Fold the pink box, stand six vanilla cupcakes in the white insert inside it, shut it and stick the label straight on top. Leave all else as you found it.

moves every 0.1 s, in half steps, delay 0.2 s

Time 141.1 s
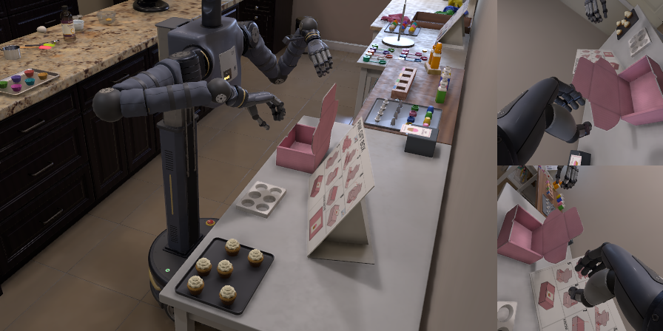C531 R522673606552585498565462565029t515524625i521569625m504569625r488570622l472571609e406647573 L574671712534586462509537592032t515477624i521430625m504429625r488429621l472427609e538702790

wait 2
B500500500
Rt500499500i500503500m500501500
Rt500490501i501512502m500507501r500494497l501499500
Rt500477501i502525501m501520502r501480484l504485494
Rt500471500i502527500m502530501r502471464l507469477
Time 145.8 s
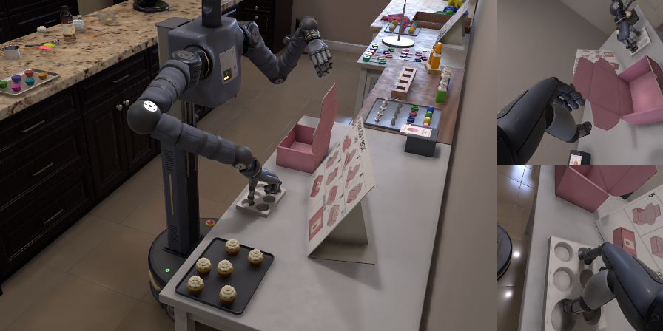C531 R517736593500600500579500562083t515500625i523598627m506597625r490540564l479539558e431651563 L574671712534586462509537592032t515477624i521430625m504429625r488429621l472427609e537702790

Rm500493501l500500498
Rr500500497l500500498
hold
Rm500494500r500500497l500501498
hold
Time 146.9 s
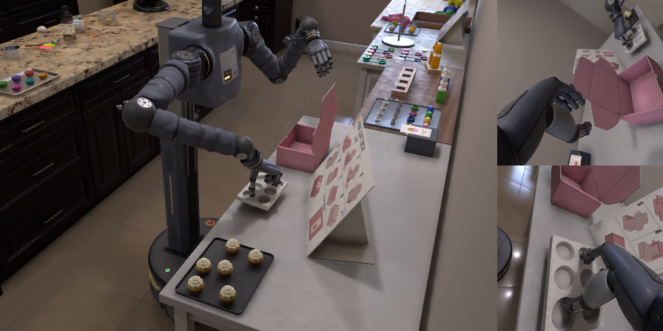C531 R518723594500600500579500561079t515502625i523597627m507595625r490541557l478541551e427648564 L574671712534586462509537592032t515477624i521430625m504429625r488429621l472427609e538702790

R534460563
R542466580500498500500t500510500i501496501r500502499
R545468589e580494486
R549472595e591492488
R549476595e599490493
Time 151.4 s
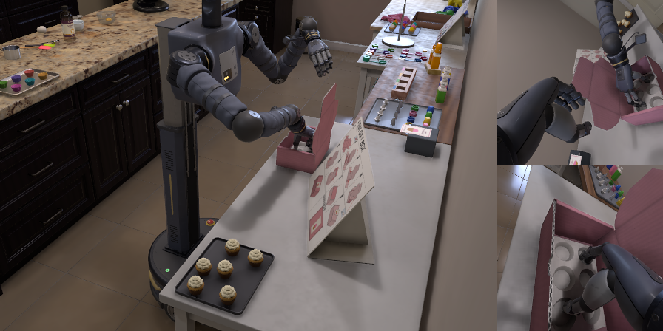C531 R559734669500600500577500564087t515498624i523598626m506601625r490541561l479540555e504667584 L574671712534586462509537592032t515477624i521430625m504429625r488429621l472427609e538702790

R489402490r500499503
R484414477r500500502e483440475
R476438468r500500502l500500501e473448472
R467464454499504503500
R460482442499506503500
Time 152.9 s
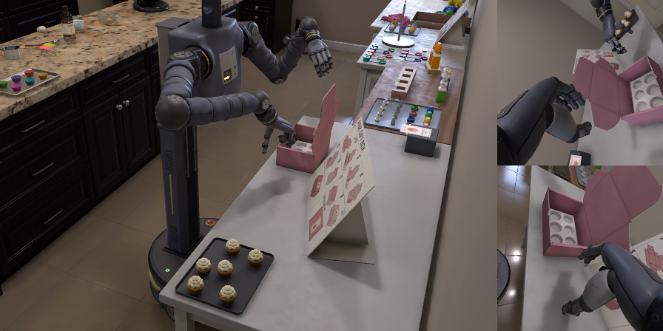C531 R526706621497600499584503555086t515496624i524597625m506598625r490540566l479539559e445646561 L574671712534586462509538592032t515477624i521430625m504429625r488429621l472427609e538702790

R451498405499506506500t500506501i500496501m500497500r500500499
R458500404498506504500t500516501i500491501m500492500r500500497l500500498
R464504403499506503500t500500499i500499500m500499500r501500500l500499500
R469506399499506503500t500507500i500496500m500495500r500500499l500500499
R474508396499506503500t500494499i500502499m500499500r500500502l500500501
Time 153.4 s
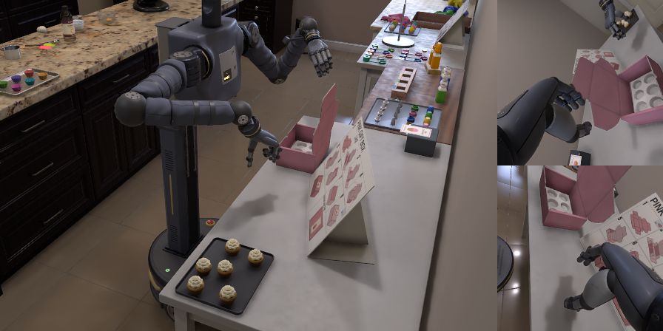C531 R514706598494600500586505550066t515509626i524589626m506591625r490540564l479539558e423646565 L574671712534586462509538592032t515477624i521430625m504429625r488429621l472427609e538702790

R476510395498506504500t500503500i500499500m500496500r499500501
R477510394t501515499i500494500m500491499r500500498l501500499
R479510393498506501500t500501500i500496500m500496500r500500501l501500501
R479512393499506503500i500501500m500499500r500500501
R477514394498506504500t499495499i500498499m500499500l500500501
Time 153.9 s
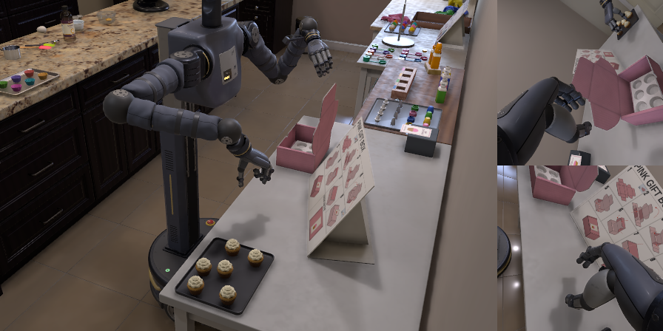C531 R507708570492600500588507546055t516515625i524585626m506584625r490540564l479539558e414646569 L574671712534586462509538592032t515477624i521430625m504429625r488429621l472427609e538702790

R477514397498506504500t500500499m500499500
R478516399499506503500i500498500m500498500
R477516401498506501500t500503500i500499500m500498500
R475520405497506502500t500501500m500499500
R470534413
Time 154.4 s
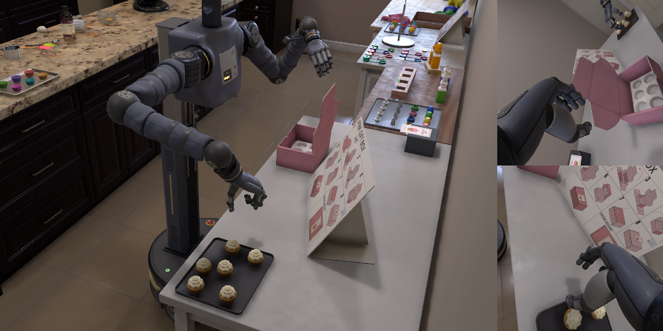C531 R501713540490600500591509540057t515511624i524583625m506582625r490540566l479539560e419646567 L574671712534586462509537592032t515477624i521430625m504429625r488429621l472427609e538702790

R470546424498502501500
R481532453
hold
R500500500
hold
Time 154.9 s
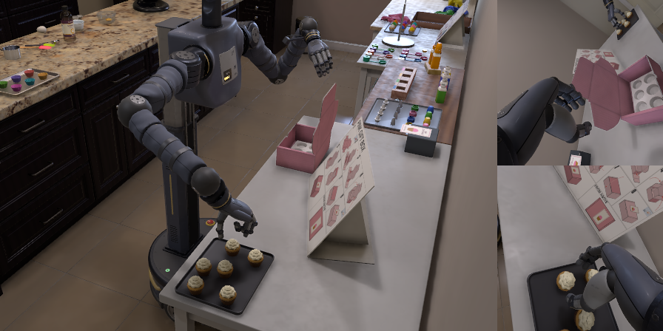C531 R495720524489599499592510538055t515512624i523582625m506582625r490540566l479539560e425648564 L574671712534586462509537592032t515477624i521430625m504429625r488429621l472427609e538702790

R499502503
R499522506
R498542508
R500550507
R499546503t500504500i500496500m500496500
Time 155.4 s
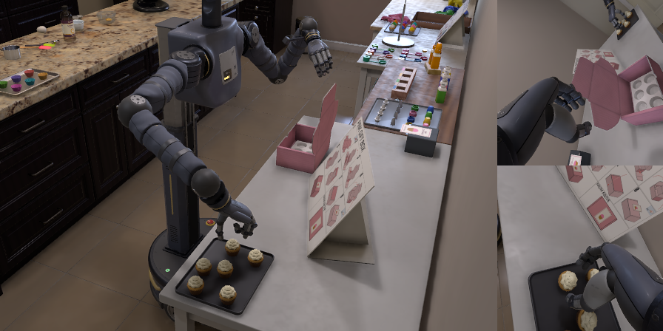C531 R495723525489599499592510538055t515512624i523582625m506582625r490540566l479539560e425648564 L574671712534586462509537592032t515477624i521430625m504429625r488429621l472427609e538702790

R500534500t500512500i500488500m500488500
R500522500i500488500m500488500
Rt500503500i500499500m500499500r500500499
Rt500502500i500502500m500501500r500500498l500500498
Rr500500497
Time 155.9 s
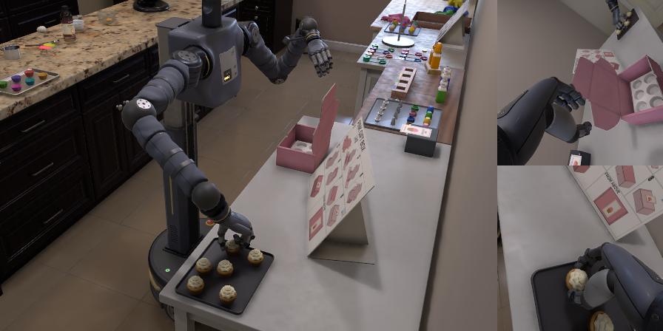C531 R495732526489599499592510538039t515519624i524573625m506573626r490540566l479539560e428650564 L574671712534586462509537592032t515477624i521430625m504429625r488429621l472427609e538702790

R500502500t500503500i500498500m500498500l500500498
Rr500501498l500501498
Rt500503499i500498500m500497499
Rm500498499
Rr500500499
R500494500
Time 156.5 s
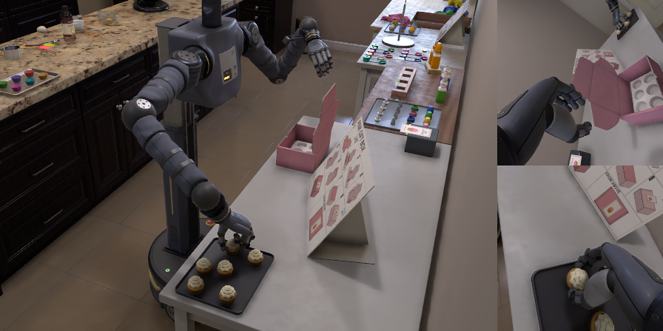C531 R495732526489599499592510538038t515520624i524574625m506574625r490541562l478540556e428650564 L574671712534586462509537592032t515477624i521430625m504429625r488429621l472427609e538702790

R500468500
R501436502
R506414517
R515412536501500502500
R523434556
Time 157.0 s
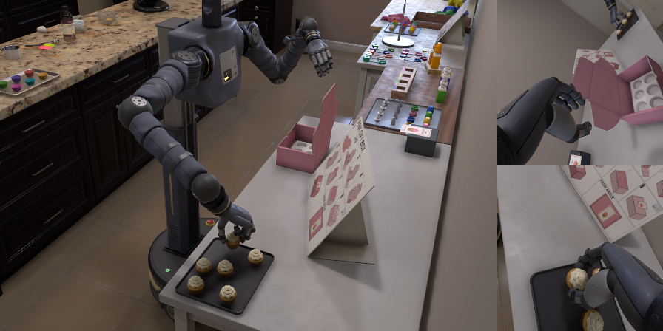C531 R495724526489599499592510538038t515520624i524573625m506573625r490541562l478540556e425649564 L574671712534586462509537592032t515477624i521430625m504429625r488429621l472427609e538702790

R528462572
R532478583
R536480588502502499500
R537480595
R538482601
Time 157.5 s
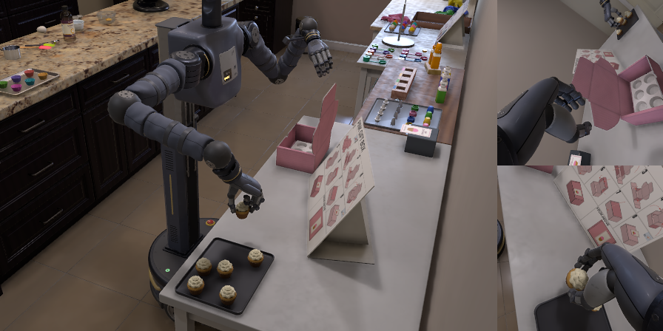C531 R503710546489599499592511538037t515521624i524573625m506573625r490541562l478540556e417646567 L574671712534586462509537592032t515477624i521430625m504429625r488429621l472427609e538702790

R540486604
R542486606
R542488606
R542488606
R540490604i500499500
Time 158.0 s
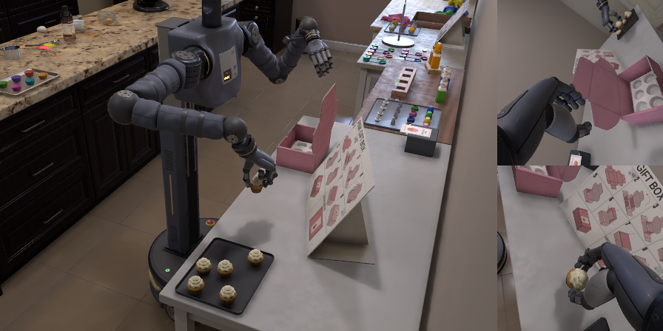C531 R514706574489599499592511537037t515521624i524573625m506573625r490541562l478540556e419646566 L574671712534586462509537592032t515477624i521430625m504429625r488429621l472427609e538702790

R538492601e551500483 Le500500500
R538498601
R539500603500502500500
R539504605
R540504604
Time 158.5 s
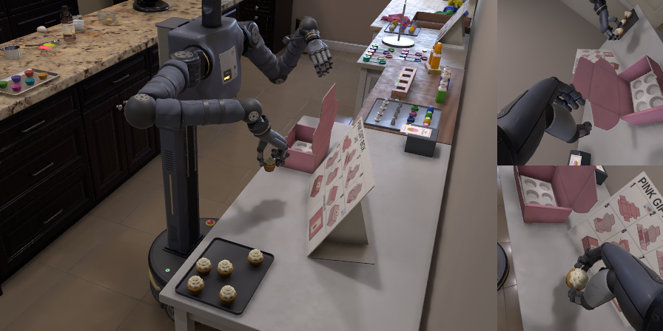C531 R523704599489599499592511537037t515521624i524573625m506573625r490541562l478540556e430647563 L574671712534586462509537592032t515477624i521430625m504429625r488429621l472427609e538702790

R542506606
R540506607e617504503
R539506605e617506511
R539506603e619512521
R537508599m500499500e615516530
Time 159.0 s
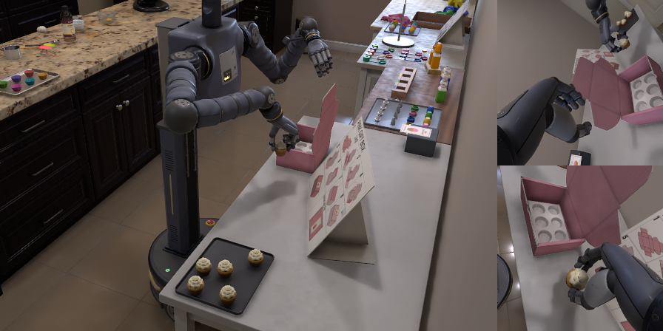C531 R535706630489599499592511537037t515521624i524573625m506573625r490541562l478540556e464649562 L574671712534586462509537592032t515477624i521430625m504429625r488429621l472427609e538702790

R536508593e607518537
R534510587e600516544
R531516577e588516547
R527540559
R522568540
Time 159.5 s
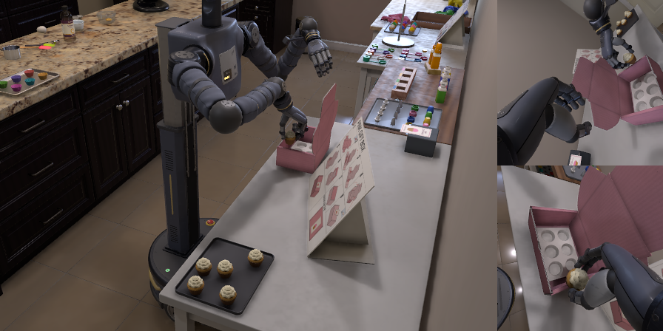C531 R544708652488599499592511537037t515521624i524573625m506573625r490541562l478540556e488653570 L574671712534586462509537592032t515477624i521430625m504429625r488429621l472427609e538702790

R514586519
R505588504
R499568498
R497542499
R498518501
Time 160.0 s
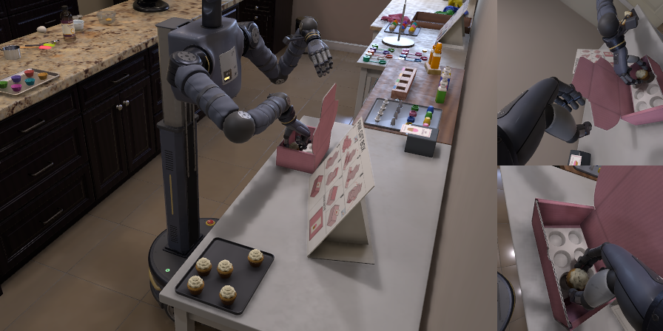C531 R548728659488599499592511537037t515521624i524573625m506573625r490541562l478540556e497664578 L574671712534586462509537592032t515477624i521430625m504429625r488429621l472427609e538702790

R500506500e500498500
Re500496500
hold
hold
R497498499
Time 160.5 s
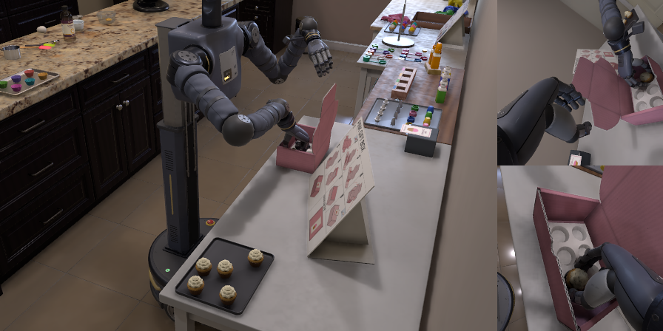C531 R548731659489599499592511537037t515521624i524573625m506573625r490541562l478540556e496667578 L574671712534586462509538592032t515477624i521430625m504429625r488429621l472427609e538702790

Rt500501500
Rt500499500i500501500m500501500
R500494500t500498500i500503500m500503500
R498468501t500496500i500504500m500504500
R497438499500502500500i500504500m500504500
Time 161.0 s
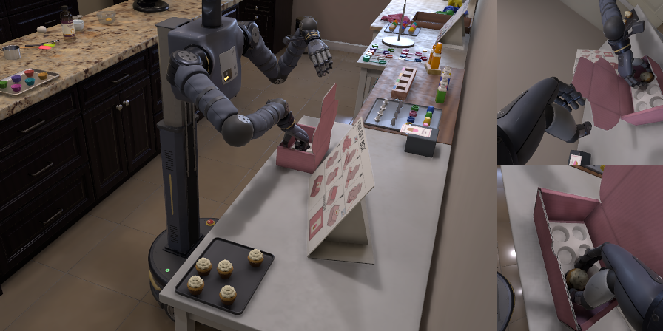C531 R548731659489599499592511537039t515520624i524574625m506575625r490541562l478540556e496667578 L574671712534586462509537592032t515477624i521430625m504429625r488429621l472427609e538702790

R492416491r500500502l500500501e497448483
R486412478t500498500l500499502e485438476
R481436458500502500500r500500502l501499503
R478468438500506500500r500500502
R477484425502508499500r500500502
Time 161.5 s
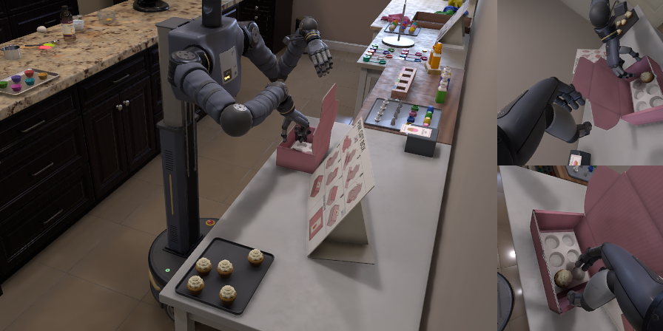C531 R546713656489599500593510536047t515516624i524578625m506578625r490541563l478540557e495658575 L574671712534586462509538592032t515477624i521430625m504429625r488429621l472427609e538702790

R479488417501508497500l500500501
R479490412499508498500
R477490409500508500500e405480471
R476492404500508500500e397478474
R475492398500508500500e399482485
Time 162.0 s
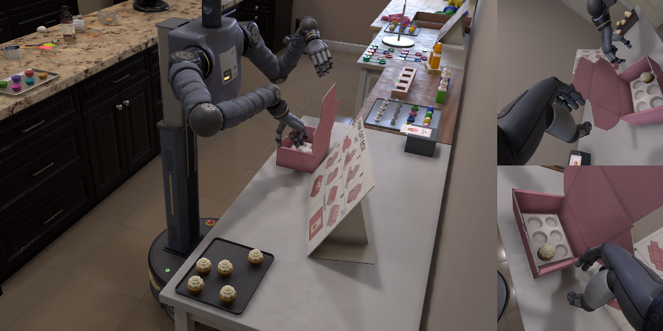C531 R539709632491600501596509528047t515516624i524578625m506578625r490541566l479539560e469652563 L574671712534586462509538592032t515477624i521430625m504429625r488429621l472427609e538702790

R476492395500508500500e400486491
R476494395499508498500e405490497
R476496395499508498500e413494504
R477494397500506500500t500498501i500502500m500501500e424494507
R476496400500508500500e433492509
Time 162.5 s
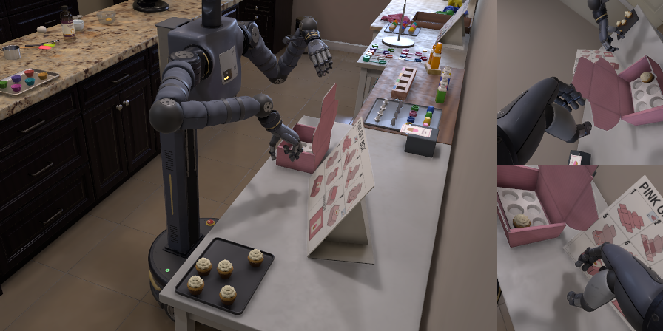C531 R533707605492600501597507521047t515516624i524578625m506578625r490541566l479539560e443648561 L574671712534586462509538592032t515477624i521430625m504429625r488429621l472427609e537702790

R477498401499508498500m500501500
R475502402499508498500
R476504400501508497500
R475506398502508499500
R475508398500508500500
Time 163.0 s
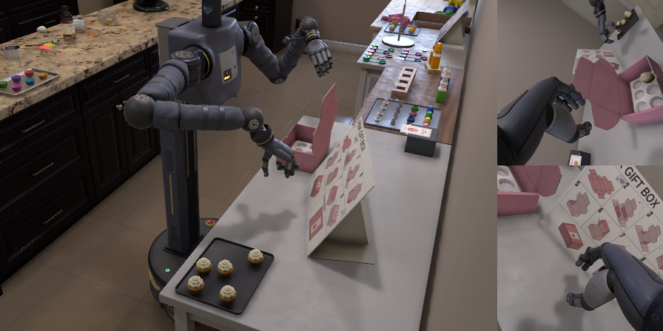C531 R527706581493600502599506515051t515514625i524580625m506579625r490541566l479539560e430647563 L574671712534586462509538592032t515477624i521430625m504429625r488429621l472427609e537702790

R475510398499508498500
R475512398499508498500t500498500i500502500m500502500
R475512398499508498500
R475512398499508498500
R476514400499510498500
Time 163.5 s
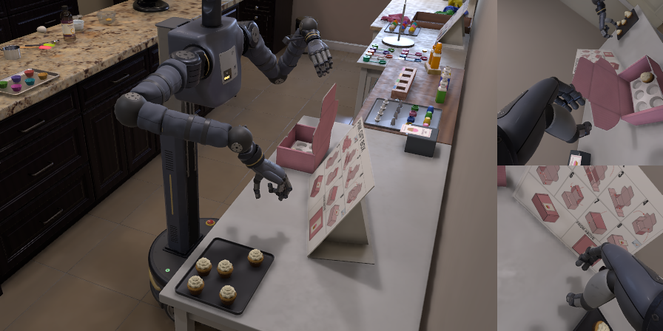C531 R520709553495600503600505507052t515513625i524581625m506580625r490541566l479539560e423647565 L574671712534586462509538592032t515477624i521430625m504429625r488429621l472427609e537702790

R475516402500510500500i500501500m500501500
R476518404500508500500
R477520406499508498500
R479534412
R481544423e541512491
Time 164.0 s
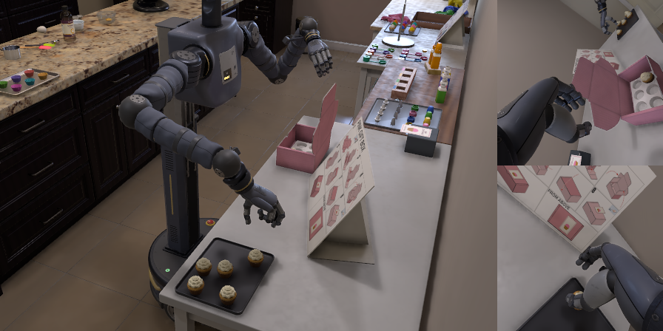C531 R513714524496600504600504498055t515512625i524582625m506582625r490541566l479539560e427648564 L574671712534586462509538592032t515477624i521430625m504429625r488429621l472427609e537702790

R488532453498502501500e529506494
Re511498495
R498500501
R499498503
hold
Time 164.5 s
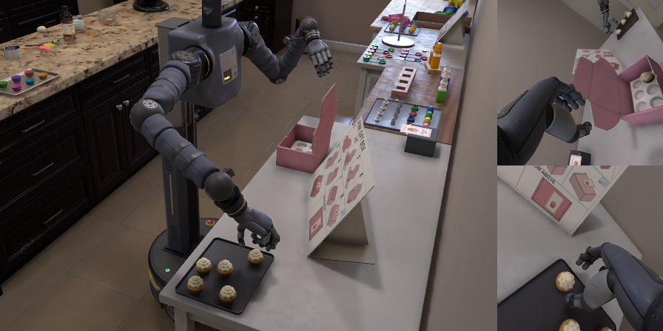C531 R511720513496600504600504497055t515512625i524582625m506582625r490541566l479539560e434650562 L574671712534586462509537592032t515477624i521430625m504429625r488429621l472427609e538702790

R500504500
R503522505
R504542510
R501550509
R499546503t500504500i500496500m500496500
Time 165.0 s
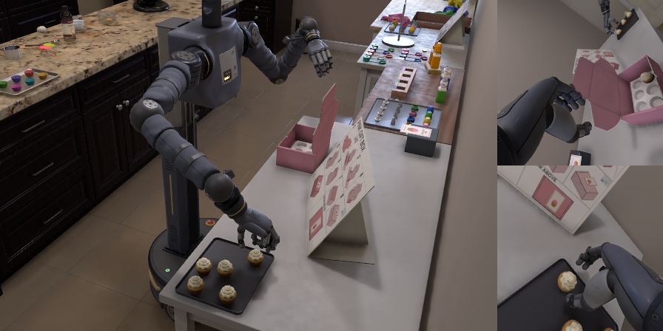C531 R511725515496600504600504497055t515512625i524582625m506582625r490541566l479539560e434651562 L574671712534586462509537592032t515477624i521430625m504429625r488429621l472427609e538702790

R500534500t500512500i500488500m500488500
R500522500i500488500m500488500
R500510500t501503499i500498500m500498500
Rt501502499i500501500m500500499r500500498l500500498
hold
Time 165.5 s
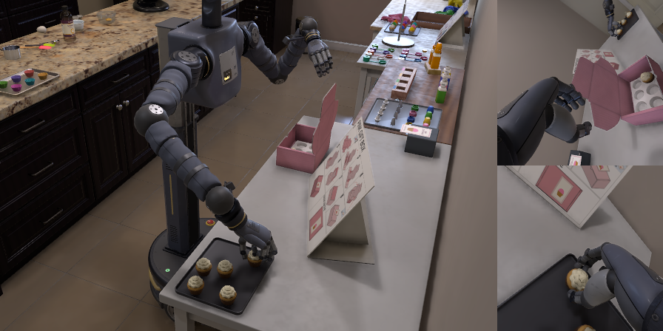C531 R511732515497600504600504497039t515519625i524573626m506573626r490541566l479539560e436653562 L574671712534586462509537592032t515477624i521430625m504429625r488429621l472427609e538702790

Rt500504500i500498500m500497500r500500497l500500497
hold
Rl501501498
hold
Rm500498499
R500494500
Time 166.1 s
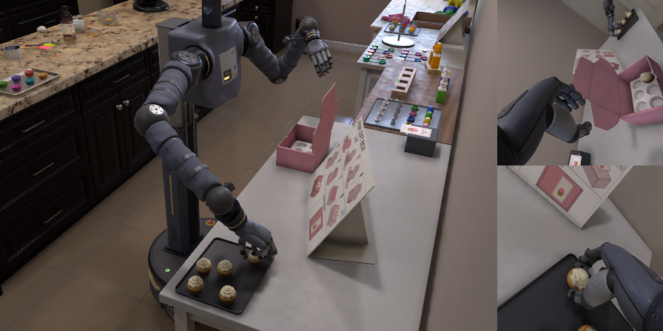C531 R511733515496600504600504497039t515520625i524573626m506574626r490541562l479540556e437654562 L574671712534586462509537592032t515477624i521430625m504429625r488429621l472427609e538702790

R500468500
R502438503t500504499i500498499m500497499r500500499
R505416516500498500500
R507412534
R510434555499496503500
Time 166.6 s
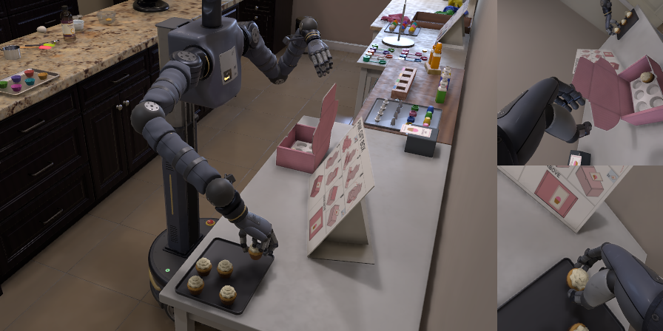C531 R511724515496600503600504497038t515520624i524573625m506573625r490541562l479540556e434651562 L574671712534586462509537592032t515477624i521430625m504429625r488429621l472427609e538702790

R510462574500492507500
R508478586500490507500
R506482595500490507500
R506482602500490507500
R505484607501490509500
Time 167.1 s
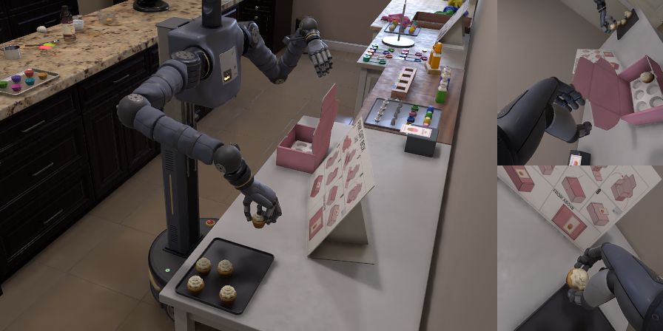C531 R513711533492600502600508503037t515520624i524572625m506573625r490541561l479540556e425647564 L574671712534586462509537592032t515477624i521430625m504429625r488429621l472427609e538702790

R504486610501492509500
R507486611500492507500
R508488612500490507500
R509488614501490509500
R512490615501490509500
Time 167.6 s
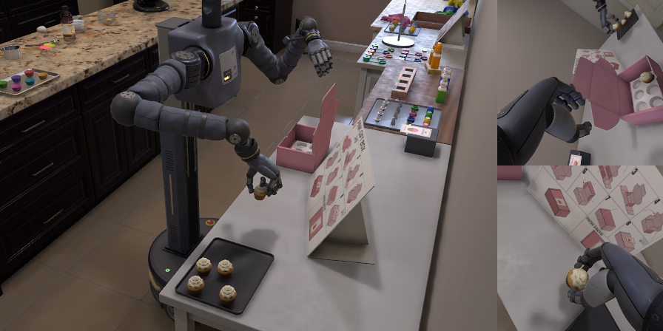C531 R515706565484599500598516512037t515520624i524572625m506573625r490541561l479540556e420646566 L574671712534586462509537592032t515477624i521430625m504429625r488429621l472427609e538702790

R516492610500490507500e540500485
R521494607500490507500e553496484
R524494605500492507500t499504500m500498500e568498481
R531498601502492503500e574502483
R539500598504490495500e577504488
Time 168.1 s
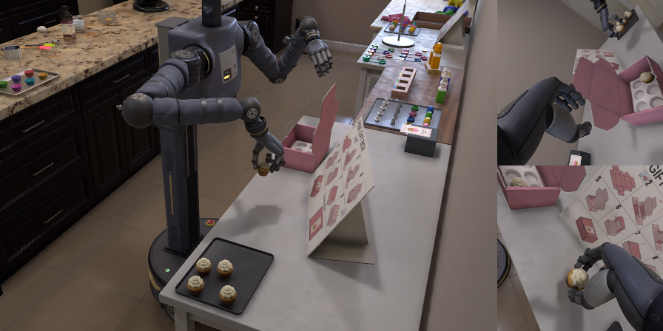C531 R518704592478597497595522520037t515520624i524572625m506572625r490541561l479540556e429646563 L574671712534586462509537592032t515477624i521430625m504429625r488429621l472427609e537702790

R542502599505490492500e582504492
R541502601505490492500e592504497
R542502603503492493500
R545504604502492492500
R545506604504490491500
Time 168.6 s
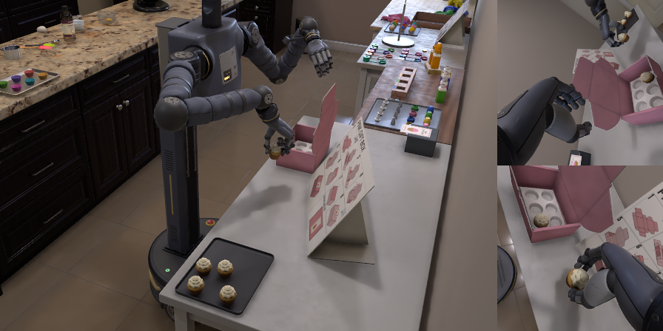C531 R530705621482598498594518529036t514521625i524572625m506573625r490541561l479540556e457647561 L574671712534586462509537592032t515477624i521430625m504429625r488429621l472427609e538702790

R544504602505490492500
R543504600505492492500
R541506597504492491500e601510542
R538508592504490491500e589514546
R536508588504490491500e581518549
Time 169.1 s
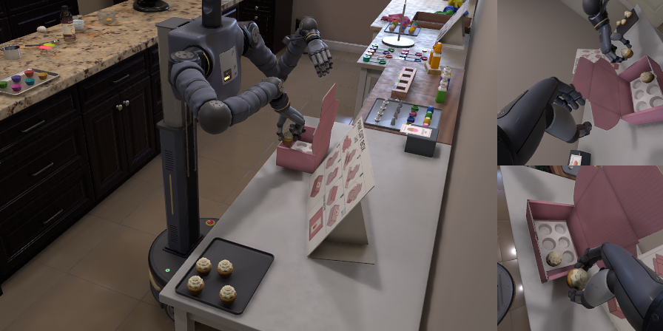C531 R541706646488599500592511536036t514521625i524572625m506573625r490541561l479540556e480651566 L574671712534586462509537592032t515477624i521430625m504429625r488429621l472427609e538702790

R533508581505490492500
R532514572503492493500
R529538555501496494500
R521568539501498497500
R512586519
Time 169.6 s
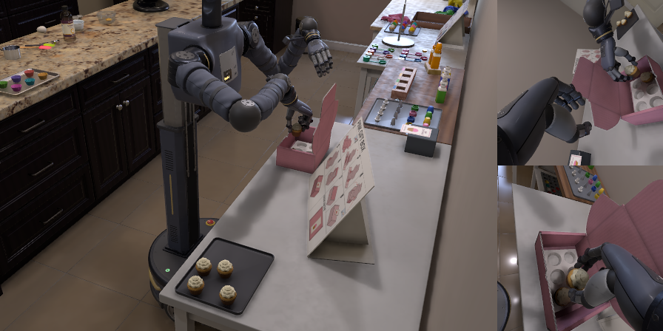C531 R550709668495600502590504544036t514521625i524572625m506573625r490541561l479540556e501656579 L574671712534586462509537592032t515477624i521430625m504429625r488429621l472427609e538702790

R503590505e496550512
R500570500
R499544498
R499522498
hold
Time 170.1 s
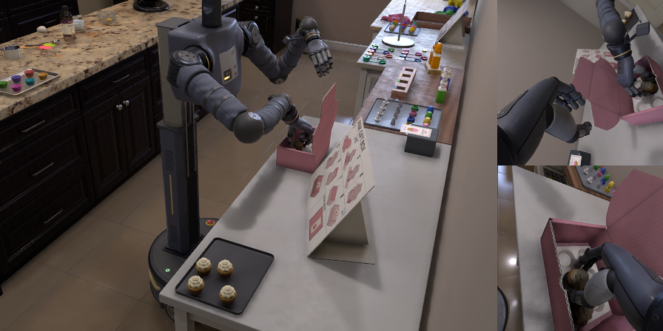C531 R553730672495600502589503545036t514521625i524572625m506573625r490541561l479540556e504669585 L574671712534586462509537592032t515477624i521430625m504429625r488429621l472427609e538702790

hold
hold
Rt501502500m500499500
Rt500501500i500499500m500499500
Rt500498500i500502500m500502500
Rt500497500i500503500m500503500
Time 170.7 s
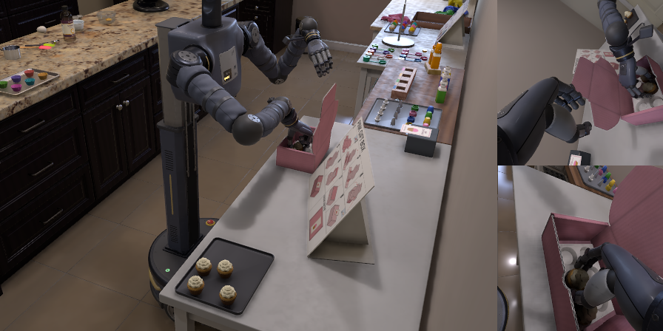C531 R553731671495600502589503545037t514521625i524572625m506573625r490541561l479540556e503670585 L574671712534586462509537592032t515477624i521430625m504429625r488429621l472427609e538702790

Rt500497500i500504500m500503500
Rt500497500i500501500
Rr500500501l500500501
Rt500499500r500500502l500500502
Rt501498500i500503501m500502500l500499502
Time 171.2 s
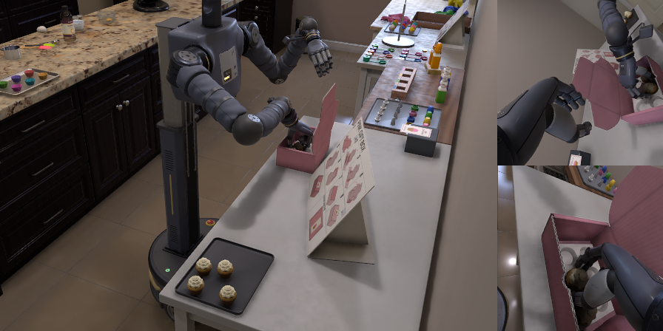C531 R553731671495600502589503545044t514517625i524575625m506576625r490541562l479540556e503670585 L574671712534586462509537592032t515477624i521430625m504429625r488429621l472427609e538702790

Rr500500502l500499502
Ri500502500m500502500r500500502
Rr500500502l500500502
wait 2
R500482500
R500450500
R497422495
